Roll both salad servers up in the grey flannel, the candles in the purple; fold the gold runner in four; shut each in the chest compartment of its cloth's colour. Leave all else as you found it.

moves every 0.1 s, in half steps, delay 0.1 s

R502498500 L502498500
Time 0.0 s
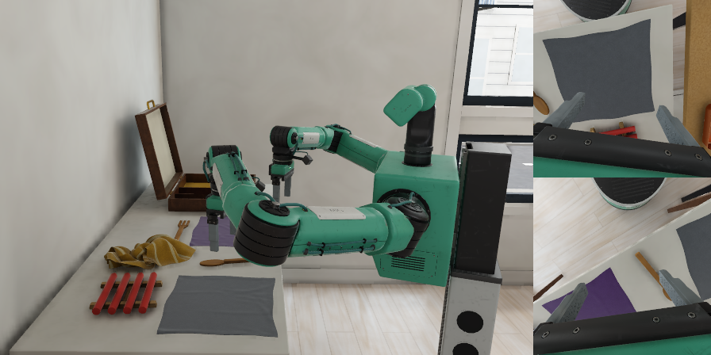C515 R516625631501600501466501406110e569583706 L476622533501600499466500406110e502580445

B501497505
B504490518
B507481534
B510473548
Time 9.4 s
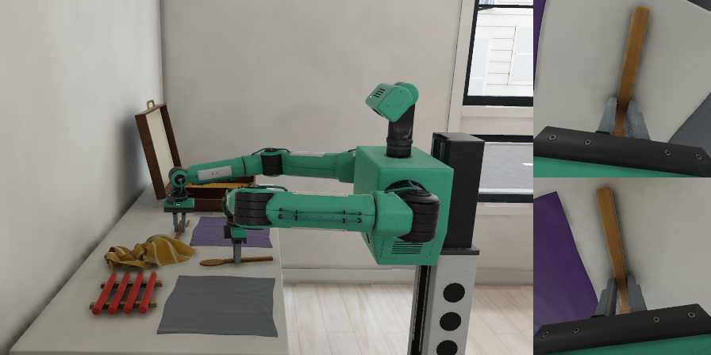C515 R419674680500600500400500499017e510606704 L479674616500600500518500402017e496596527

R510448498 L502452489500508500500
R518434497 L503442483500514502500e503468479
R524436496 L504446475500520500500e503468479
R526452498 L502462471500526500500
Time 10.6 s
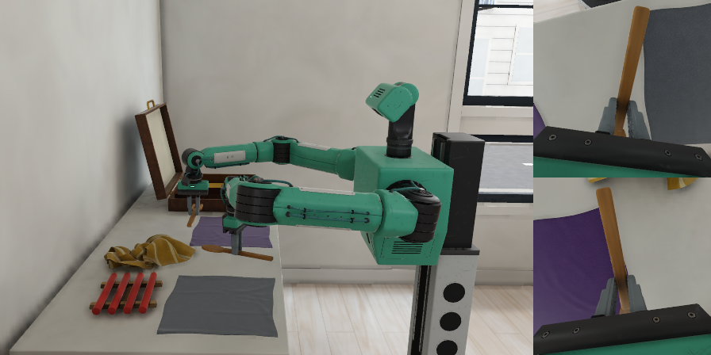C515 R434655677500600500400500499017e520597718 L480659599500600500460500408017e498587509

R541490479e517496516 L507496452500538500500
R543490477 L506496450500536500500
R545490477 L504496451500536500500
R545490475 L504496449498538500500
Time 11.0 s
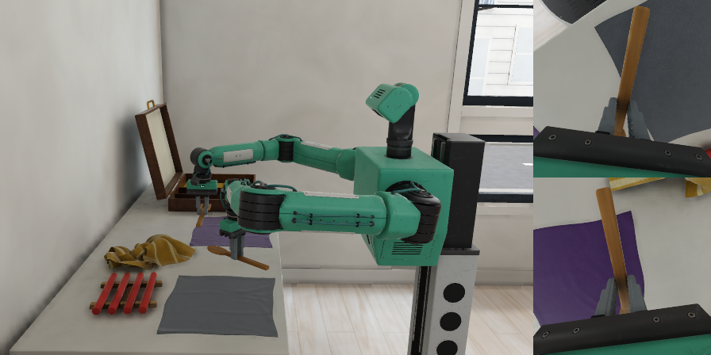C515 R443653673500600500400500499017e524596722 L481659589500600501435500424017e500587499

R544494473 L506498448498538500500
R544494471 L506496448500538500500e517500453
R544494469 L504496447500536500500e517498457
R543496467 L504498447498536500500e519500454
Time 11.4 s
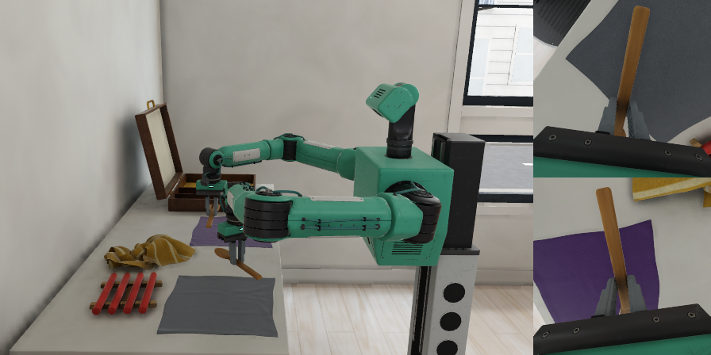C515 R453652667500600500400500499017e528595725 L481658578500600500416500446017e504588488

R543498467 L506500448498538500500e519506456
R543496465 L506498448500538500500e522502458
R542496461 L506498448500536500500
R543498451 L507502444500530500500
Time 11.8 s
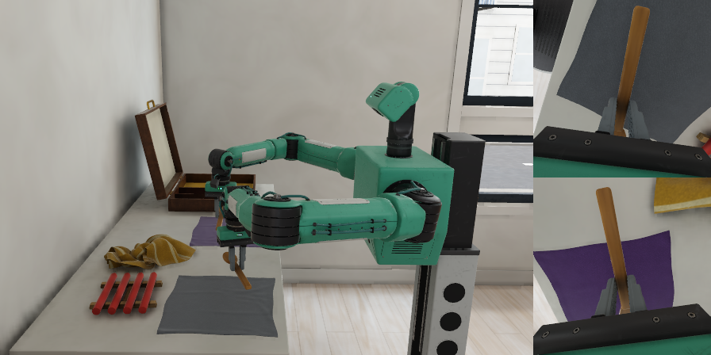C515 R462652660500600500400500499017e529595727 L482658567500600500404500472017e508588478

R543498439 L507510440500522500500
R542498420 L507524440500518500500
R542498406 L507536442500516502500
R538498409 L506542459500512502500
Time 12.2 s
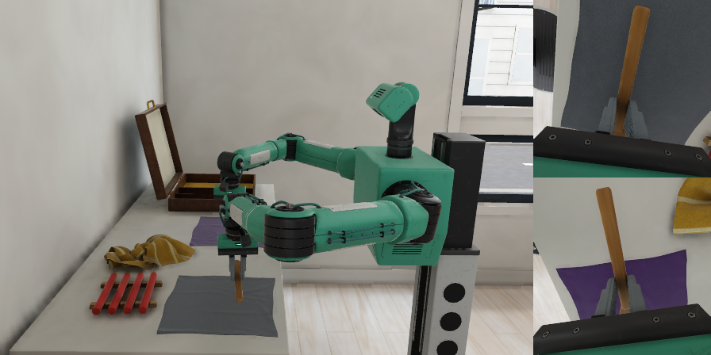C515 R471652647500600500400500499017e526595724 L483661554500600500400500491017e515590468

R532498422 L503540479498508500500e505516491
R523498442 L503536495498504500500e496512503
R516498459 L502532502e496514503
R510498476 L502520502
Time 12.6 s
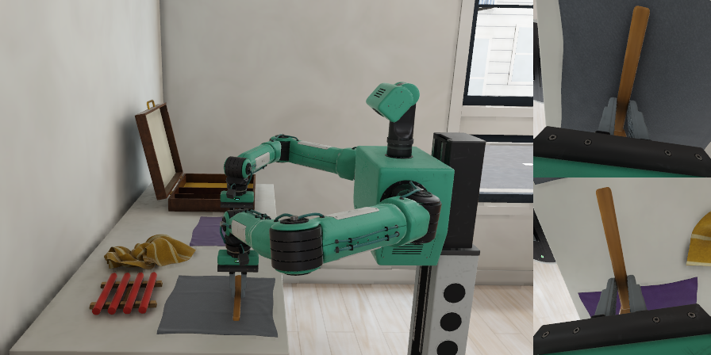C515 R478652630500600500400500499017e518595715 L484670548500600500400500498017e517594464

R505498491 L502504500500500500500
L502498500
hold
hold
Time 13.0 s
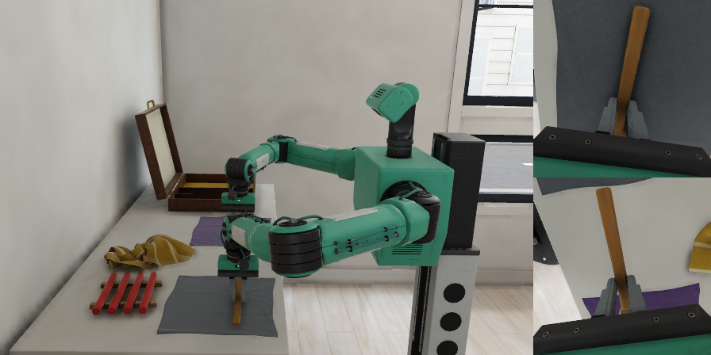C515 R479652627500600500400500499017e516595713 L484673548500600500400500498017e517595464

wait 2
L502498502
R502500502
L502498502
R502498502
hold
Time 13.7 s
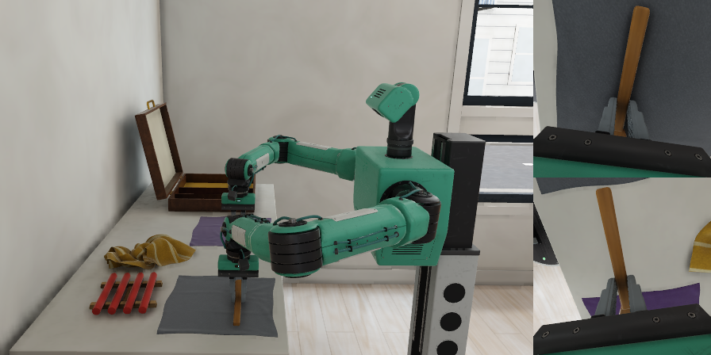C515 R479652627500600500400500499017e516595713 L484673549500600500400500498017e517595464

hold
L502498500500500500518
hold
hold
hold
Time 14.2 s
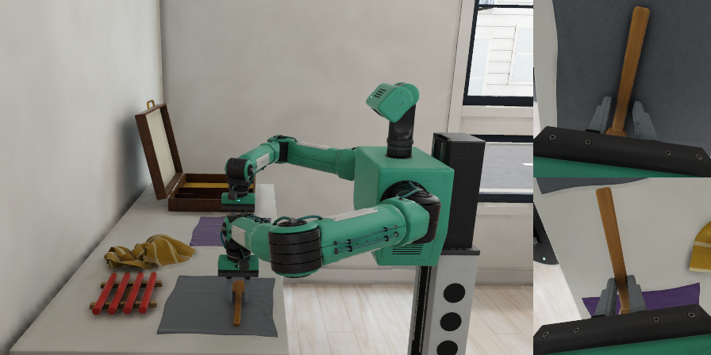C515 R479652627500600500400500499017e516595713 L484673549500600500400500498035e517595464

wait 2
R502498488 L502474498
R504498473 L501448494
R507500454 L501442484
R508500438e466496451 L505448471
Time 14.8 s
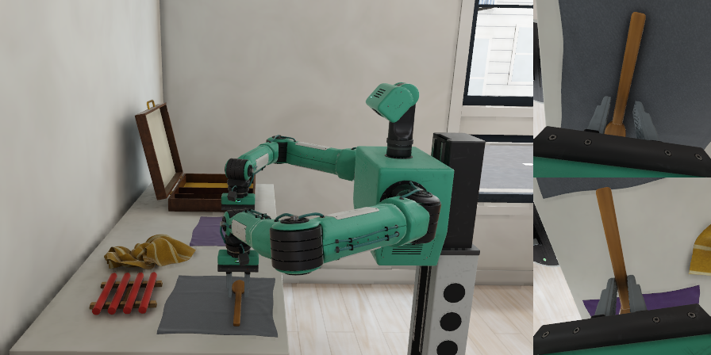C515 R479652624500600500400500499017e515595711 L484667548500600500400500498035e518593463

R506500424e459492436 L509458452
R507502416 L514466433
R508504408 L517474418
R507502404 L520478412e569496438
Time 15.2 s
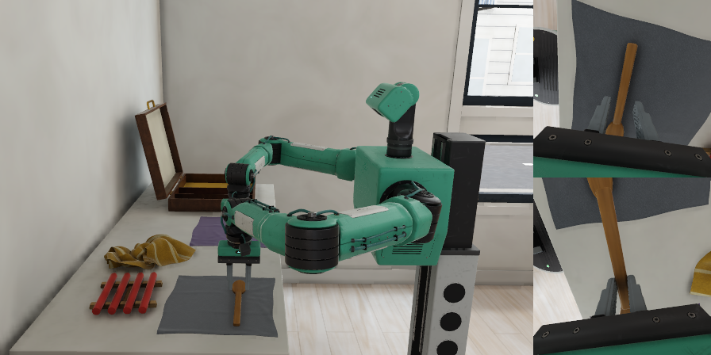C515 R480653608500600500400500499017e506594698 L485658538500600500400500498035e526589455

R509502403 L522482409e572494444
R509504405 L521488416
R507504406 L521494428
R507504406 L519496438
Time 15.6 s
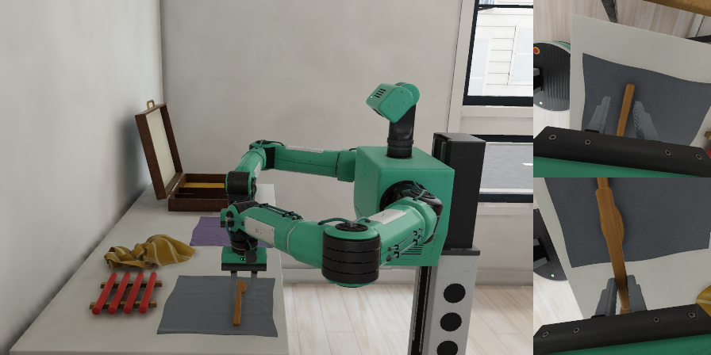C515 R482654587500600501400500499017e499595679 L489655518500600501400500498035e542589442

R507508404 L520496444
R509510401 L520498450
R507512406 L519498454
R507514416498500500500 L516498461
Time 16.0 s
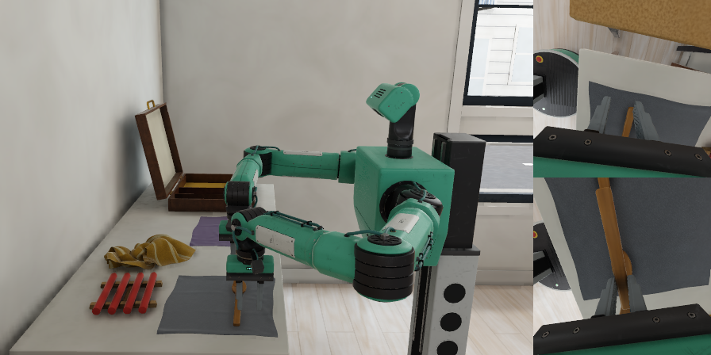C515 R483656565500600501400500499017e495596658 L493654505500600500400500498035e554592435

R504520439 L510498472
R502524463 L505498481
R501532482 L502498489
R502534489 L503498495
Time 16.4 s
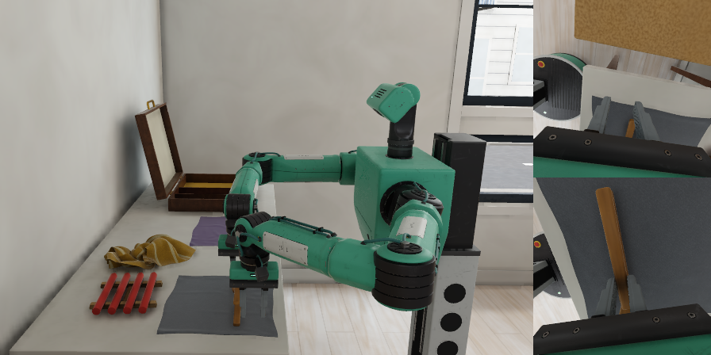C515 R484660550500600500400500499017e495599644 L495654498500600500400500498035e561593432

R501520496 L502498498
R502504500
hold
hold
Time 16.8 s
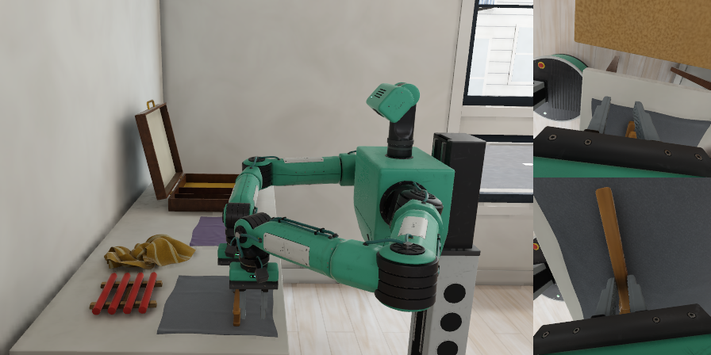C515 R484665548499600500400499499017e495602642 L495654497500600500400500498035e562593432

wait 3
R503498504 L503496504
L503496506
hold
L502498502
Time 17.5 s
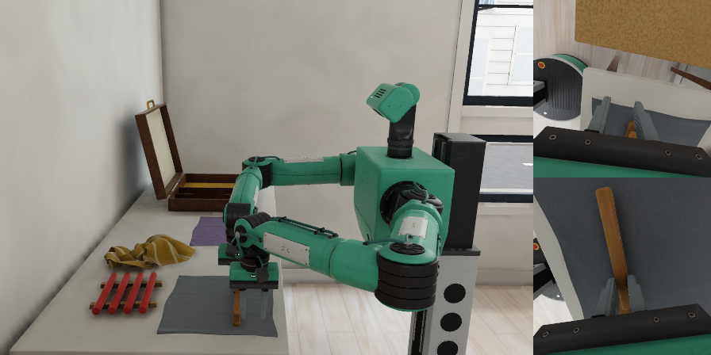C515 R484665549499600500400499499017e495602642 L496654497500600500400500498035e562593432

hold
hold
R500504502
R500512502
R502514502
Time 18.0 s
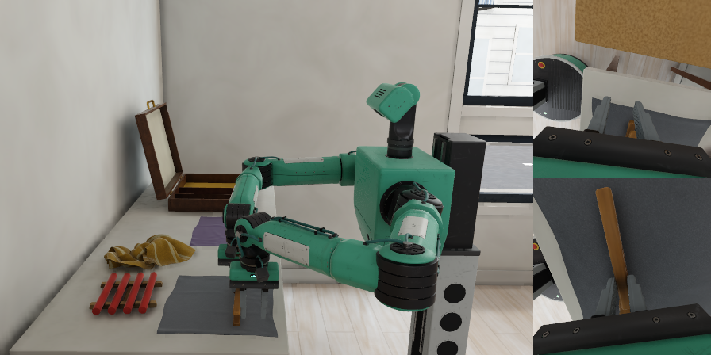C515 R484666549499600500400499499017e495602642 L496654497500600500400500498035e562593432

R503514504
R503512504
R500512502
hold
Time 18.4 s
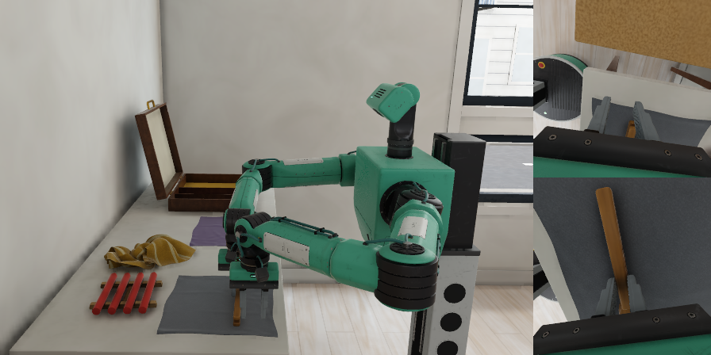C515 R484670549499600500400499499017e495604642 L496654497500600500400500498035e562593432

R502500502
hold
hold
hold
R502498502500500500518
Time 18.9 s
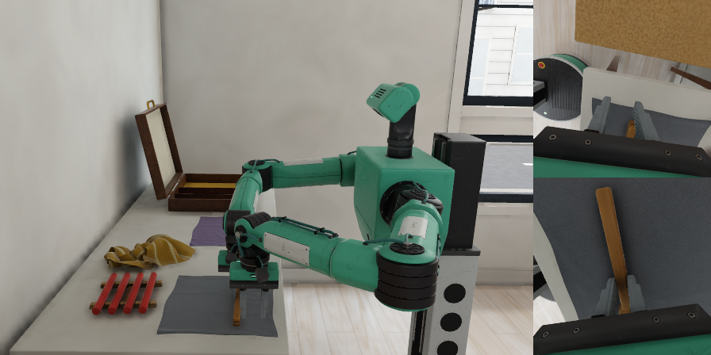C515 R484671549499600500400499499017e495605642 L496654497500600500400500498035e562593432

hold
hold
hold
hold
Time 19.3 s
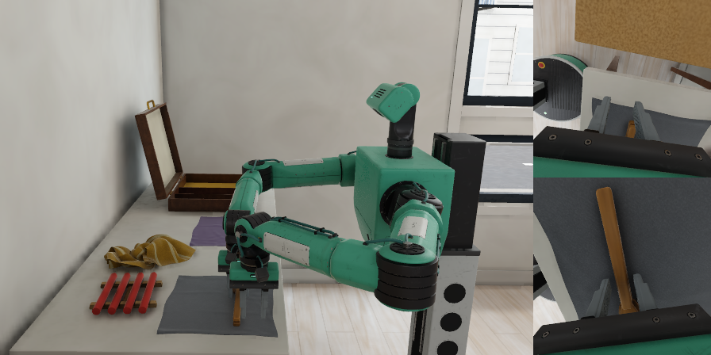C515 R484671549500600500400499499035e495605642 L496654497500600500400500498035e562593432

hold
R501476504 L503498504
R503456508 L506500509
R509458519 L507502521
R517472532 L509504533e477492510
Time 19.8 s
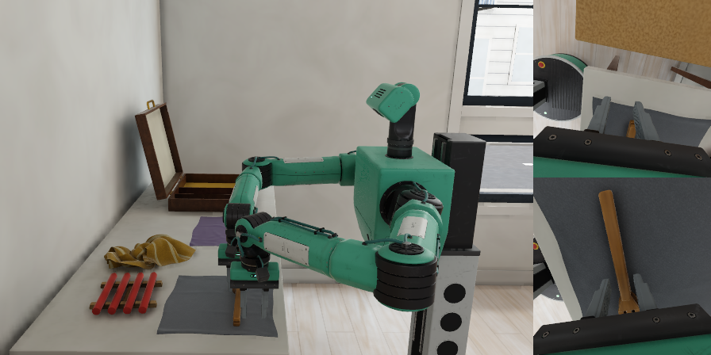C515 R484665550499600500400499499035e495602643 L496655498500600500400500498035e562593432

R529482554 L513510555e462492516
R543490570 L514514575e451494520
R552494571 L515518583e438498530
R552498563 L514522579e438498532
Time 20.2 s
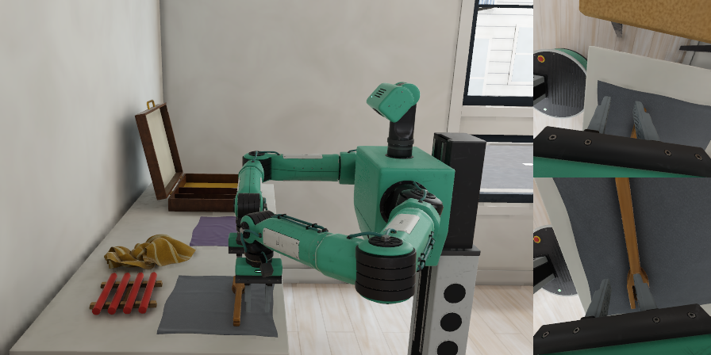C515 R492662562499600499400499499035e494600654 L498658511500600500400500498035e554592435

R544514546 L515536567
R533532529 L514544550
R521534515 L510540535
R513528506 L507530521
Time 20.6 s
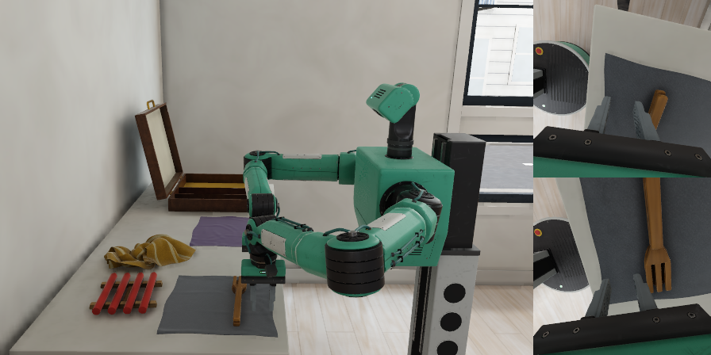C515 R500666571500600500400500499035e495601664 L501666524500600500400500498035e542593442

R509514503 L506514509
R505504503 L503502504
hold
hold
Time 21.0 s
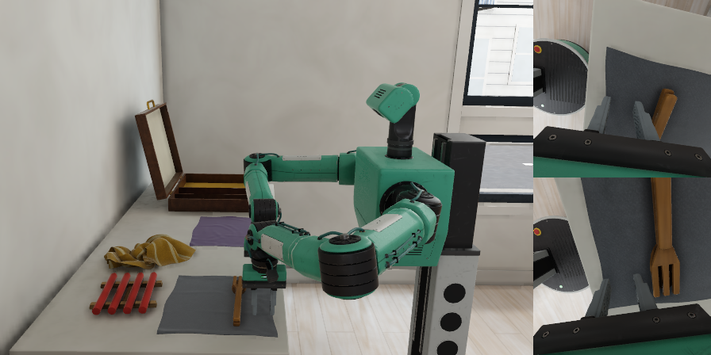C515 R501669571500600500400500499035e495604664 L502669526500600500400500498035e539595443

hold
R506504501 L504504501
R510508500500500500497 L508508501500500500497
R512510502 L508510501
R511512502 L509512503
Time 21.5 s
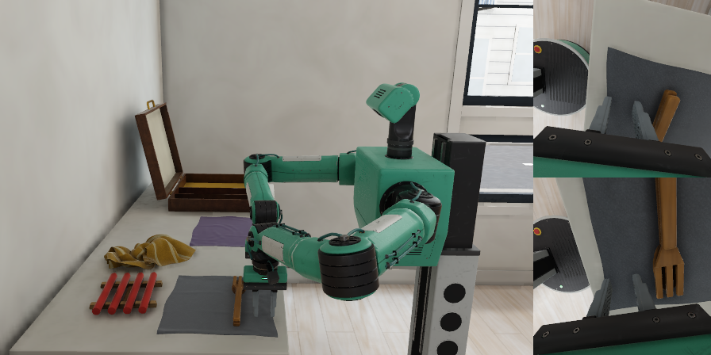C515 R502671571500600500400500499032e495604664 L502671526500600500400500498032e539595443

R511512502 L509512503
R510510500 L508510501500502500500
R508506501 L506504501
R504500501500500500497 L504500501500500500497
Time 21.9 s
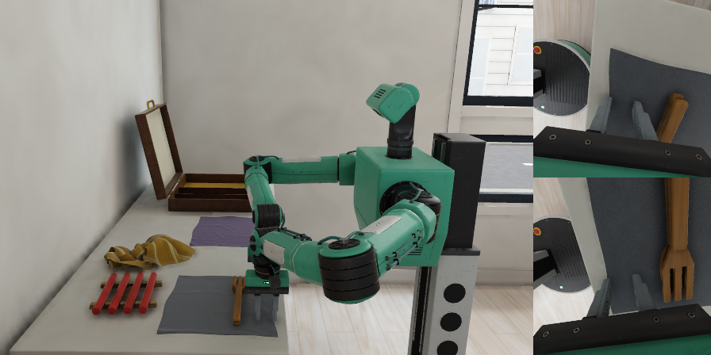C515 R504673571500600500400500499032e495606664 L504673526500600500400500499032e540597443

L502498502500500500497
hold
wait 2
R502500502 L502500502
R502502502 L502502502
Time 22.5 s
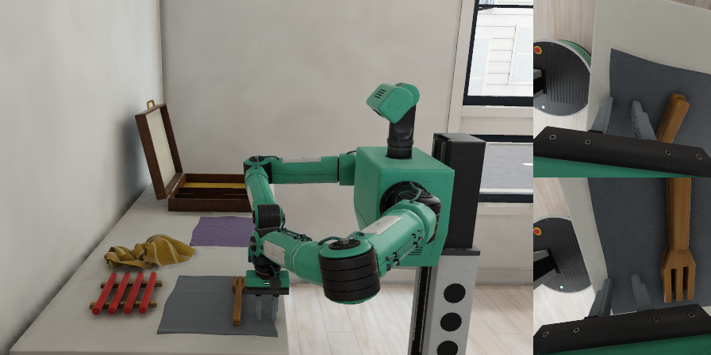C515 R504673571500600500400500499029e495606664 L504673526500600501400500499029e540597443

R502504502 L502502502
R502504502 L502504502
R502504502 L500504502
R500504502 L502504502
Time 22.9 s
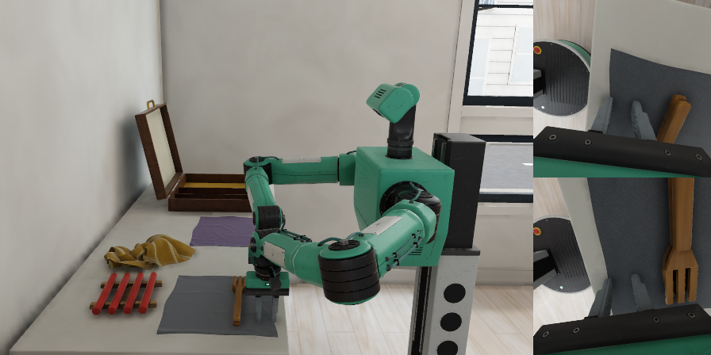C515 R504674571500600500400500499029e495607664 L504674526500600501400500499029e540597443

R500504502
R500504502
R500506502500500500495 L500504502500500500495
R498504502 L498504502
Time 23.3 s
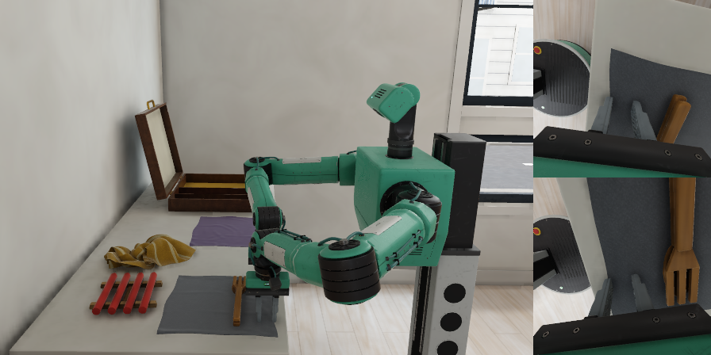C515 R504675571500600500400500499029e496607664 L504674526500600500400500499027e540597443

R496504503500500500494 L496504501500500502494
R494504503 L496504501
R494504503500500502495 L496504501500500500495
R494504503 L494504501
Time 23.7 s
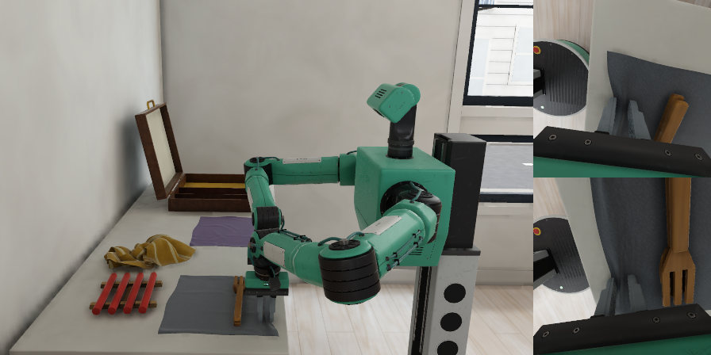C515 R503675571500600500400500498014e496607664 L503674526500600501400500499014e540597443

R494504503500500500496 L494504501498500500496
R494504503 L496504501
R494504503500500500497 L496502501500498502497
R494504501 L494502501
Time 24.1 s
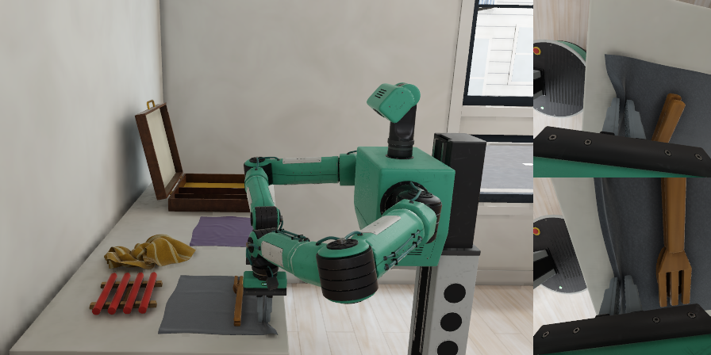C515 R502675571500600500400500498003e496607664 L502674526500600500400500499004e539597444

R496502501500500502495 L496504501500500500495
R496504503 L496504501
R496504503
L498504502
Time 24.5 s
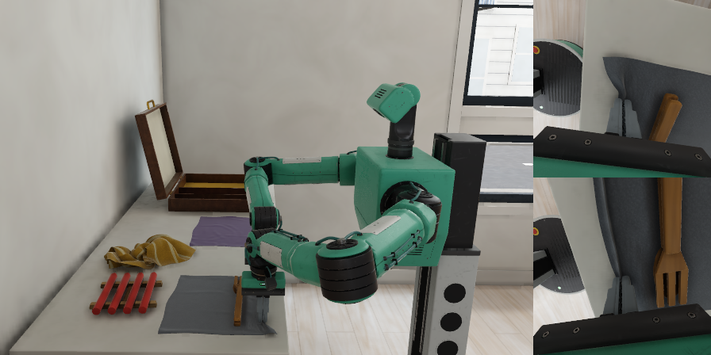C515 R501675571500600500400500498002e496607664 L501674526500600500400500499002e539597444

hold
hold
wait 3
R498494502501500496500 L500494502500500498500
R498484502501500492500 L498484502501500494500
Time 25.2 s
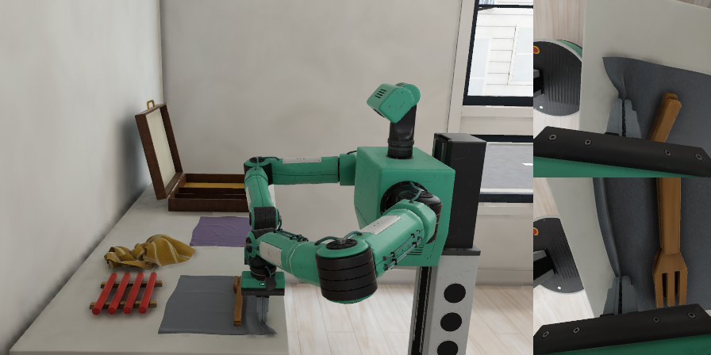C515 R501675571500600500400500498002e496607664 L501674526500600500400500499002e538597444

R496472503500500488500 L496474503500500488500
R494466503499502484500 L494466503499500484500
R488468502499502480500 L488466502499500482500
R482470501499500478500 L482472501499500478500
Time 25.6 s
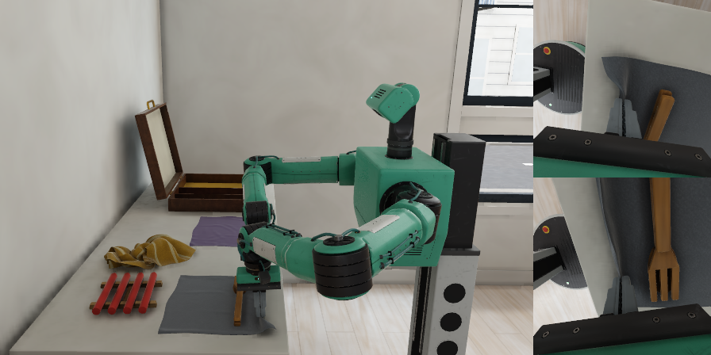C515 R500670571509600501400509499002e495606664 L500669526509600500400509499002e537595445

R476474502500498476500 L476476502500500476500
R474480502500500476500 L474478502500500476500e468488527
R474488502501500478500 L472486500501500478500
R474492502499500480500 L472490502501500480500
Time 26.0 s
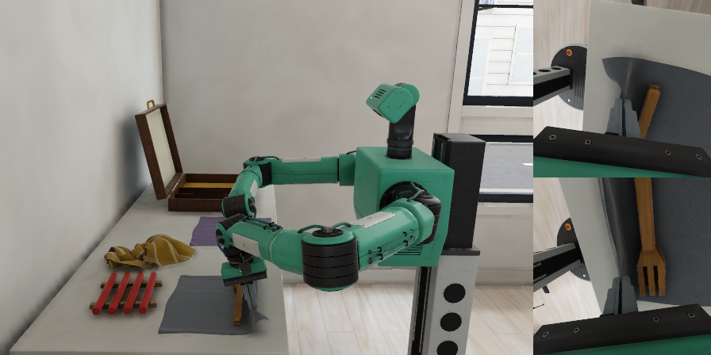C515 R494665571527596500404527499002e495607663 L494664526526596500404526499002e531593450

R472496502499500480500 L472496502499500480500
R472498502501500480500 L472498500499500482500
R474500502501500484500 L474498500499500484500
R476500502500500486500 L478500499500500486500
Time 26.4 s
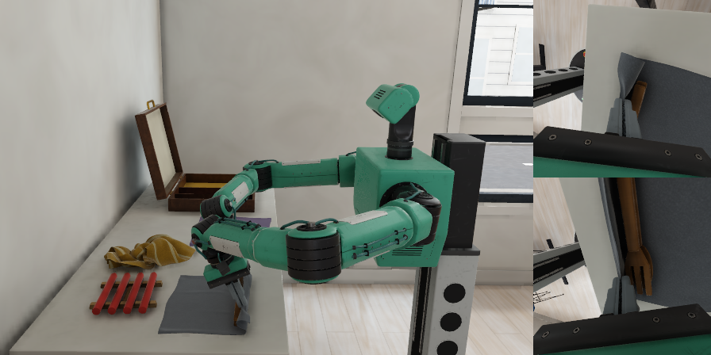C515 R488664571542591501409542499002e495610659 L488663526541591501409541499002e524594456

R482498501500500488500 L482500501500500488500
R488500502499500492500 L486498502499500492500
R494500503 L494498503
hold
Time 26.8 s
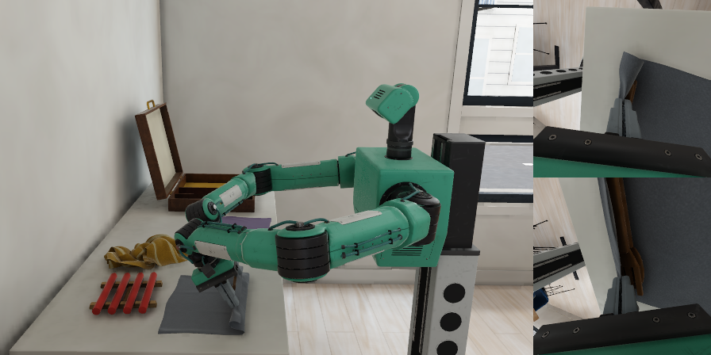C515 R483664571550587500413550499002e495612656 L483663526549587501413549499002e520595461

L502498502500500500500
hold
hold
hold
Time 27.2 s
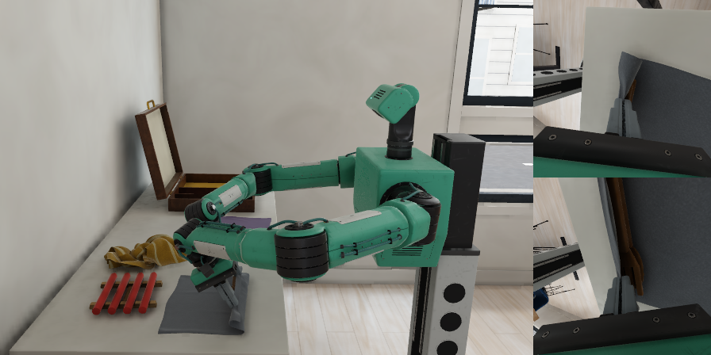C515 R483664571550587500413550499002e495612656 L483663526550587501413550499002e520595461

hold
R496498503501500496500 L498498500499500496500
R490498502501500494500 L490498500499500494500
R484500501501498492500 L484500501501500492500
R482502501500498490500 L482502501500500490500
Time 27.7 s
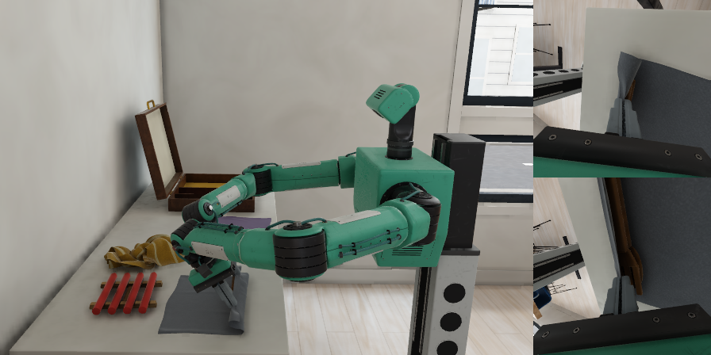C515 R481664571552585501415552500002e495612654 L481663526552586501414552499002e519596462

R480502501500500490500 L480502501500500490500
R480504501500500490500 L480502501498500490500
R480506501499500492500 L480506501499500492500
R482508503499500494500 L482508501499500494500
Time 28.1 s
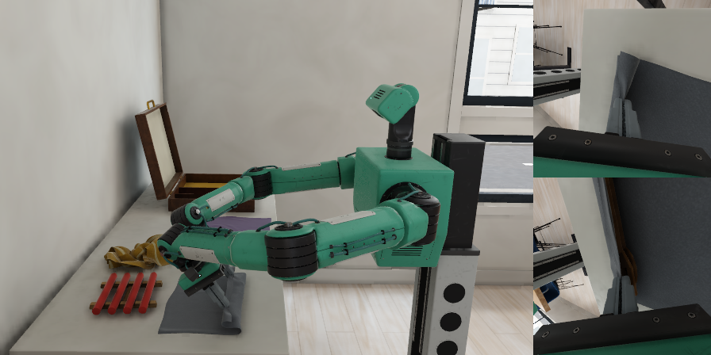C515 R476665570559581501419559499002e495613649 L476664526558581501419558499002e515598467

R488506502501500496500 L486506502499500496500
R494506503501500496500 L492504501500500498500
R498502502 L498502500500500498500
hold
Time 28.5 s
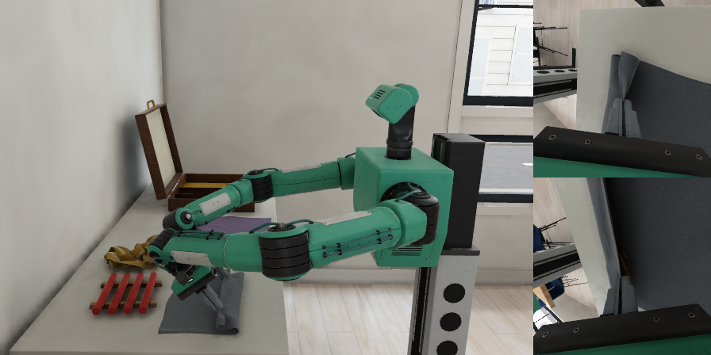C515 R473667570562578501422562500002e496615644 L473666526561579501421561499002e512600471

L502498502
hold
hold
R498502502 L496502503
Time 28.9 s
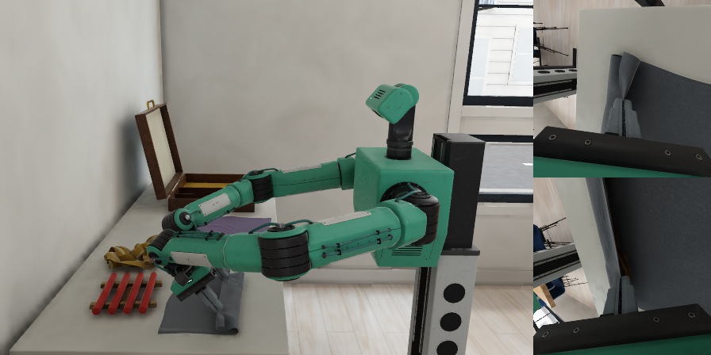C515 R473667570562578501422562500002e496615644 L473666526562579501421562499002e512600471

R492506501498498500500 L492504503
R490508502 L490506502
R492508503498500502500 L492506501
R496504503 L496504503
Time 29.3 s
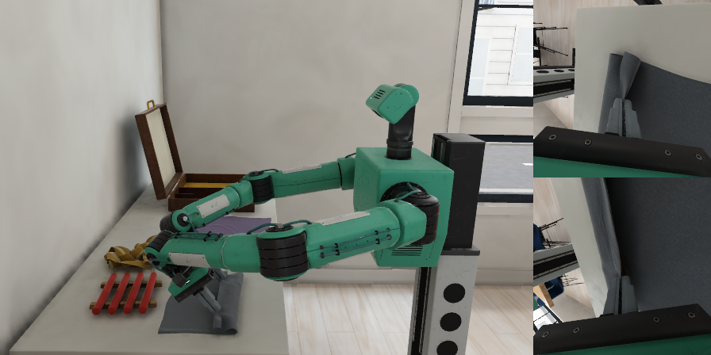C515 R471668570562578501422562498002e496615642 L471668526562579501421562499002e511601472

hold
hold
hold
R502498502500500500520 L502496502500500500520
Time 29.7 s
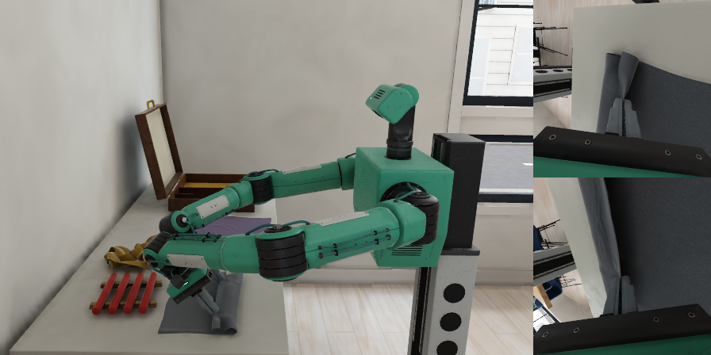C515 R470669570561579501421561498002e496615643 L470668526562579501421562499002e511602473

hold
L502498502
hold
hold
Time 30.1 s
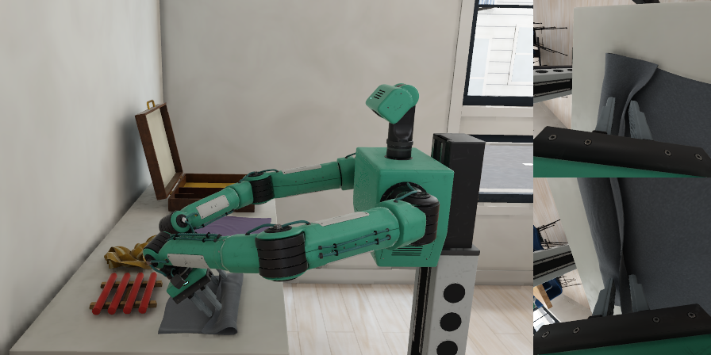C515 R470669570561579501421561498022e496615642 L470668526562579501421562499022e511602473

hold
hold
R492494501499500504500 L492492503501500506500
R482488501500500510504 L482488503500500512504e497486505
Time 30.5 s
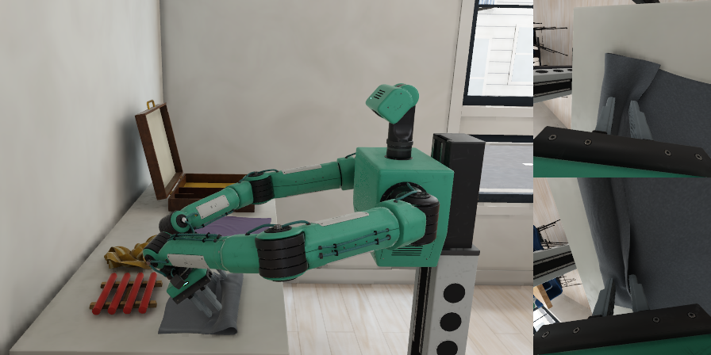C515 R470669570561579501421561498022e496615642 L470668526562579501421562499022e511602473

R474482500501502520500 L476482502499500520500e500478500
R468480501500502526503 L472478500498500527503e505478493
R466476503499500533500 L468476501499500533500e508476489
R470476503499500533500 L470478501499500535500
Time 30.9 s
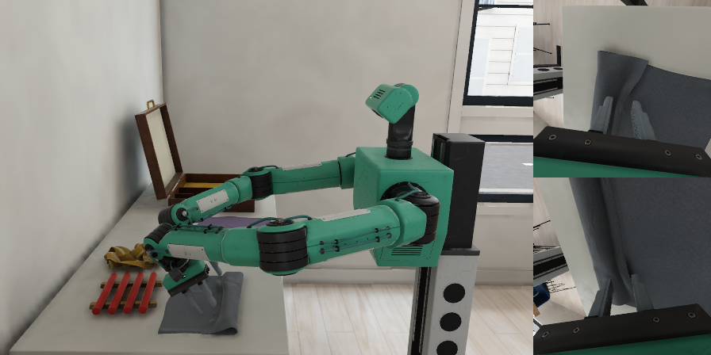C515 R464666570550586501414550499029e495611643 L465665526550587501413550499029e511597472

R480482503500500526500 L478480501500500526500
R488488502499500518500 L488486502501500518500
R494494503499500508500 L494494501
hold
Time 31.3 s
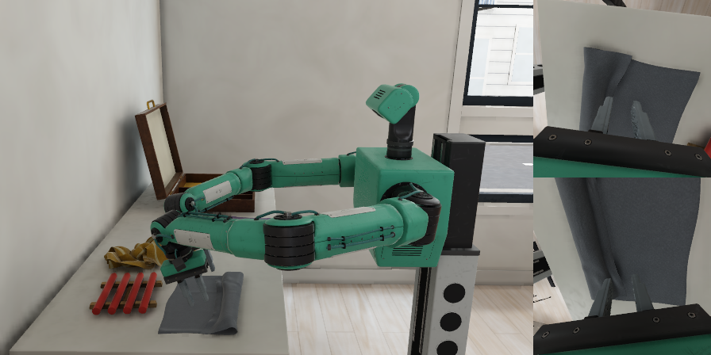C515 R459662570532595500405532498029e495605648 L459662526532595501405532499029e514593468

L503498504
hold
hold
hold
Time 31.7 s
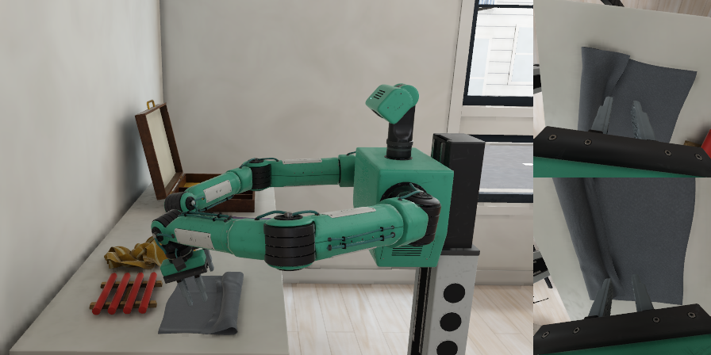C515 R459662570532595500405532498029e495605648 L459662526531595501405531499029e514593468

R486500502499500508500 L486500500499500506500
R470502501500500514500 L468502501498500514500
R460506500501500520500 L456506501499500520500
R454512501500502526500 L449512500500500524500
